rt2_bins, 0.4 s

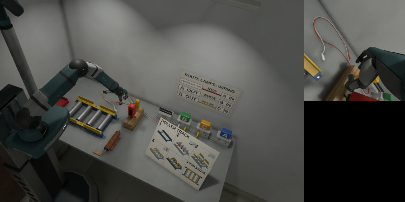R 287 584 159, 22 -14 -97, 3 99 -13, 29, tips 16 17 107, 16 78 108, 6 44 74. Base. Camera 805 -490 1473, -19 65 -73, 94 35 7

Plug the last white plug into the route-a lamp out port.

0 101 147 71 150 155 92 178 128 128 128 128 128 128 128 128 128 128 128 128
